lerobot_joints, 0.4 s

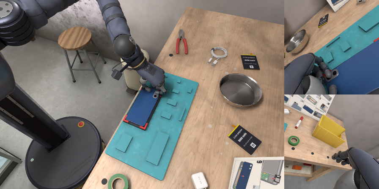R joints 124 18 -84 123 90 -96 105, 372 12 281, 0 0 -100, 100 0 0, 96, tips 15 -12 123, 21 106 124, 4 106 125, -13 107 122, -28 104 102. L joints 76 102 -96 123 46 -49 66, 403 492 21, 1 0 -100, -90 -43 -1, 8, tips 18 -30 106, 18 -62 106, 7 -43 74, -10 -40 66, -21 -39 59. Torso joints 686. Base. Camera 700 217 616, -45 33 -83, 66 75 -6
{"right_j1.pos": 123.9, "right_j2.pos": 17.5, "right_j3.pos": -84.2, "right_j4.pos": 122.6, "right_j5.pos": 90.1, "right_j6.pos": -95.6, "right_j7.pos": 105.0, "right_grip.pos": 100, "right_thumb_x.pos": 14.9, "right_thumb_y.pos": -12.0, "right_thumb_z.pos": 123.1, "right_index_x.pos": 21.1, "right_index_y.pos": 105.6, "right_index_z.pos": 124.2, "right_middle_x.pos": 3.9, "right_middle_y.pos": 106.3, "right_middle_z.pos": 125.3, "right_ring_x.pos": -12.6, "right_ring_y.pos": 106.7, "right_ring_z.pos": 121.6, "right_little_x.pos": -28.2, "right_little_y.pos": 104.4, "right_little_z.pos": 102.2, "left_j1.pos": 75.7, "left_j2.pos": 102.1, "left_j3.pos": -96.4, "left_j4.pos": 122.7, "left_j5.pos": 45.5, "left_j6.pos": -49.3, "left_j7.pos": 65.6, "left_grip.pos": 8, "left_thumb_x.pos": 17.7, "left_thumb_y.pos": -30.2, "left_thumb_z.pos": 106.3, "left_index_x.pos": 18.3, "left_index_y.pos": -62.3, "left_index_z.pos": 105.8, "left_middle_x.pos": 6.5, "left_middle_y.pos": -43.4, "left_middle_z.pos": 73.7, "left_ring_x.pos": -9.6, "left_ring_y.pos": -40.0, "left_ring_z.pos": 65.9, "left_little_x.pos": -21.1, "left_little_y.pos": -39.0, "left_little_z.pos": 59.4, "t1.pos": 686.4, "forward.pos": 0.0, "left.pos": 0.0, "turn_left.pos": 0.0}

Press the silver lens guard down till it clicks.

{"right_j1.pos": 123.8, "right_j2.pos": 17.2, "right_j3.pos": -84.4, "right_j4.pos": 122.0, "right_j5.pos": 90.0, "right_j6.pos": -95.6, "right_j7.pos": 104.6, "right_grip.pos": 100, "right_thumb_x.pos": 14.9, "right_thumb_y.pos": -12.0, "right_thumb_z.pos": 123.1, "right_index_x.pos": 21.1, "right_index_y.pos": 105.6, "right_index_z.pos": 124.3, "right_middle_x.pos": 3.9, "right_middle_y.pos": 106.3, "right_middle_z.pos": 125.3, "right_ring_x.pos": -12.6, "right_ring_y.pos": 106.7, "right_ring_z.pos": 121.6, "right_little_x.pos": -28.2, "right_little_y.pos": 104.3, "right_little_z.pos": 102.2, "left_j1.pos": 74.7, "left_j2.pos": 100.9, "left_j3.pos": -97.8, "left_j4.pos": 121.5, "left_j5.pos": 44.1, "left_j6.pos": -48.1, "left_j7.pos": 67.0, "left_grip.pos": 9, "left_thumb_x.pos": 17.8, "left_thumb_y.pos": -30.8, "left_thumb_z.pos": 106.1, "left_index_x.pos": 17.1, "left_index_y.pos": -64.8, "left_index_z.pos": 109.3, "left_middle_x.pos": 6.5, "left_middle_y.pos": -43.5, "left_middle_z.pos": 73.1, "left_ring_x.pos": -9.7, "left_ring_y.pos": -39.9, "left_ring_z.pos": 65.9, "left_little_x.pos": -20.8, "left_little_y.pos": -39.0, "left_little_z.pos": 59.4, "t1.pos": 685.6, "forward.pos": 0.1, "left.pos": 0.0, "turn_left.pos": 0.0}
